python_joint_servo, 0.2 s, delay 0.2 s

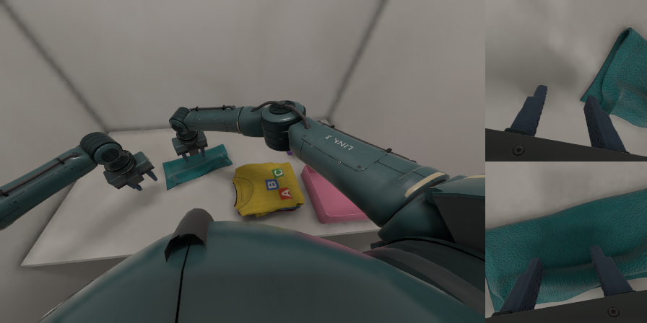R joints 79 -8 -102 45 81 -66 45, 579 64 838, 21 5 -98, 20 -98 0, 57. L joints 55 49 -66 103 60 -83 -104, 481 231 854, 18 -2 -98, 44 -89 10, 46. Torso joints 406. Base. Head -14 50. Camera 104 -19 1330, 62 -16 -77, -24 -97 0
right.servo_j([1.379, -0.136, -1.782, 0.783, 1.408, -1.147, 0.794])
right.gripper.move(0.057)
left.servo_j([0.955, 0.851, -1.158, 1.791, 1.053, -1.448, -1.820])
left.gripper.move(0.046)
torso.move(0.406)
base.move(0.000, 0.000, 0.000)
head.move(-0.245, 0.873)

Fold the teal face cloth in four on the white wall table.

right.servo_j([1.350, -0.161, -1.777, 0.719, 1.413, -1.141, 0.754])
left.servo_j([0.952, 0.851, -1.159, 1.789, 1.051, -1.444, -1.821])
